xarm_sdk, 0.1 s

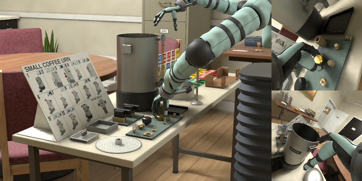R 574 -98 363, 4 36 -93, 78 57 25, 81, tips 13 -10 103, 18 89 104, 3 90 105. L 449 214 22, 0 1 -100, -89 45 1, 30, tips 13 -17 105, 20 -59 106, 5 -60 106. Base. Camera -260 1742 548, 46 -85 -24, -88 -48 0
right.set_servo_cartesian([573.6, -98.2, 362.6, 165.0, -14.8, 130.3])
right.set_gripper_position(850)
right.move_thumb(12.6, -10.4, 103.3)
right.move_index(17.8, 89.0, 104.3)
right.move_middle(3.4, 89.6, 105.3)
left.set_servo_cartesian([449.0, 214.4, 22.3, 179.7, 0.2, -116.7])
left.set_gripper_position(316)
left.move_thumb(12.9, -16.9, 104.7)
left.move_index(20.4, -59.1, 105.7)
left.move_middle(5.2, -59.8, 105.9)
base.move(0.0, 0.0, 0.0)

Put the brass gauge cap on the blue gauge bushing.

right.set_servo_cartesian([573.8, -98.3, 362.5, 165.0, -14.8, 130.3])
right.move_thumb(12.6, -10.3, 103.3)
left.set_gripper_position(157)
left.move_thumb(12.9, -23.9, 103.8)
left.move_index(19.5, -55.6, 104.8)
left.move_middle(5.2, -55.7, 104.9)
base.move(0.0, 0.1, 0.0)
